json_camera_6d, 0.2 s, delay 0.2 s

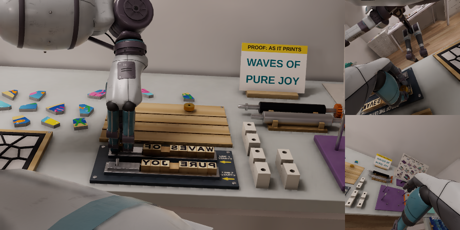R 376 -105 675, -5 89 45, 37 -40 84, 119, tips 21 -14 152, 30 130 154, 6 130 155. L -103 51 920, -4 90 44, -12 -44 89, 14, tips 22 -38 153, 35 -73 155, 8 -71 154. Camera 502, 5 -89 -45
{"right": {"position": [0.376, -0.105, 0.675], "rotation": [-0.926, -0.207, 0.315, 0.374, -0.397, 0.838], "gripper": 0.119, "thumb": [0.021, -0.014, 0.152], "index": [0.030, 0.130, 0.154], "middle": [0.006, 0.130, 0.155]}, "left": {"position": [-0.103, 0.051, 0.920], "rotation": [-0.992, 0.020, -0.126, -0.122, -0.444, 0.888], "gripper": 0.014, "thumb": [0.022, -0.038, 0.153], "index": [0.035, -0.073, 0.155], "middle": [0.008, -0.071, 0.154]}}

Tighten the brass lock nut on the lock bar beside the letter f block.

{"right": {"position": [0.375, -0.105, 0.675], "rotation": [-0.926, -0.207, 0.315, 0.374, -0.398, 0.838], "gripper": 0.119, "thumb": [0.021, -0.014, 0.152], "index": [0.030, 0.130, 0.154], "middle": [0.006, 0.130, 0.155]}, "left": {"position": [-0.103, 0.051, 0.919], "rotation": [-0.998, -0.015, -0.056, -0.043, -0.452, 0.891], "gripper": 0.000, "thumb": [0.018, -0.066, 0.143], "index": [0.031, -0.058, 0.149], "middle": [0.008, -0.061, 0.149]}}
